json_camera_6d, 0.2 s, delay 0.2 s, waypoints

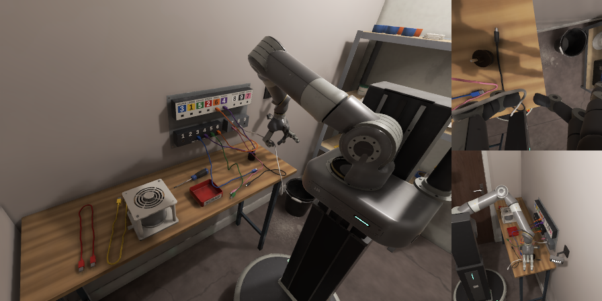R 283 -32 1227, 3 81 58, 93 -24 29, 22, tips 0 -24 157, 30 125 157, 0 22 160, -30 125 157. Base. Camera 1562, 7 -83 -55
{"arm": {"position": [0.283, -0.032, 1.227], "rotation": [-0.371, -0.533, 0.760, 0.928, -0.235, 0.288], "gripper": 0.022, "thumb": [0.000, -0.024, 0.157], "index": [0.030, 0.125, 0.157], "middle": [0.000, 0.022, 0.160], "ring": [-0.030, 0.125, 0.157]}, "base": [0.000, 0.000, 0.000]}

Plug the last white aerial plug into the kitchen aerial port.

{"arm": {"position": [0.283, -0.032, 1.227], "rotation": [-0.374, -0.536, 0.757, 0.927, -0.240, 0.288], "gripper": 0.022, "thumb": [0.000, -0.025, 0.158], "index": [0.030, 0.125, 0.156], "middle": [0.000, 0.022, 0.160], "ring": [-0.030, 0.125, 0.157]}, "base": [0.000, 0.000, 0.000]}
